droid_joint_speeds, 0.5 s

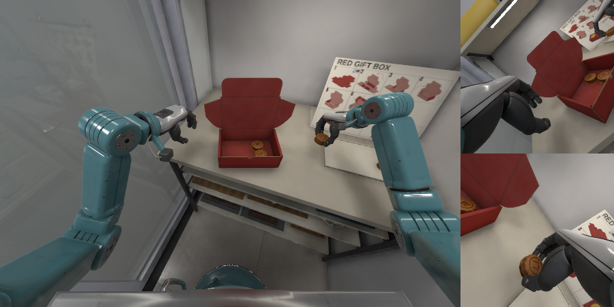R joints 42 34 -7 98 35 -87 7, 584 -350 895, 0 -1 -100, 100 7 0, 44, tips 15 13 124, 21 72 125, 4 72 125. L joints 36 17 -17 132 22 -89 13, 520 129 979, 35 -14 -93, -86 35 -38, 36, tips 15 -22 124, 21 -72 125, 4 -73 125. Torso joints 255. Base. Head 0 50. Camera 166 0 1305, 64 0 -77, 0 -100 0

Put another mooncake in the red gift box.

[0.25, -0.27, -0.37, -0.02, 0.37, -0.06, -0.52, 0.70, 0.000, 0.000, 0.000, 0.000, 0.000, 0.000, 0.000, 0.000, 0.000, 0.00, 0.00, 0.00, 0.00, 0.00, 0.00, 0.00, 0.63, 0.000, 0.000, 0.000, 0.000, 0.000, 0.000, 0.000, 0.000, 0.000, 0.000, 0.000, 0.000, 0.000, 0.00, 0.00]
